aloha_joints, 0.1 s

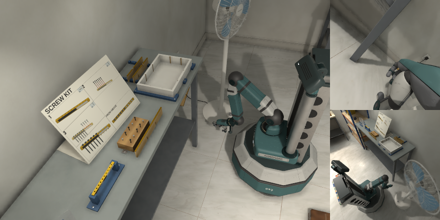R joints 22 53 143 -63 -4, 417 -129 145, 15 -11 -98, 94 -31 18, 32, tips 16 15 108, 16 79 109, 6 43 74. Torso joints 23. Base. Camera 205 1361 1837, 29 -65 -70, -94 -33 -8
[0.379, 0.921, 2.499, -1.102, -0.077, 0.33, 0.016, 0.015, 0.108, 0.016, 0.079, 0.109, 0.006, 0.043, 0.074, 0.023, 0.000, 0.000, 0.000]

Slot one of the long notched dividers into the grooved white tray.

[0.379, 0.923, 2.497, -1.102, -0.077, 0.33, 0.015, 0.014, 0.108, 0.016, 0.079, 0.109, 0.006, 0.044, 0.075, 0.023, 0.003, 0.000, 0.002]
